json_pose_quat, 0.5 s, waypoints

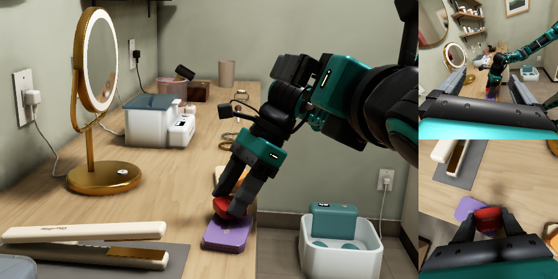R 530 48 49, 46 23 -86, 46 -89 0, 57. L 419 237 288, 29 -95 -7, -88 -24 -42, 94. Camera 489 755 380, 10 -95 -30, -99 -11 2
{"right": {"position": [0.530, 0.048, 0.049], "rotation": [0.062, -0.936, -0.228, -0.260], "gripper": 0.057}, "left": {"position": [0.419, 0.237, 0.288], "rotation": [0.278, 0.480, -0.552, 0.623], "gripper": 0.094}}

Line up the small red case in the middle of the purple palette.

{"right": {"position": [0.530, 0.051, 0.051], "rotation": [0.056, -0.941, -0.208, -0.261], "gripper": 0.054}}
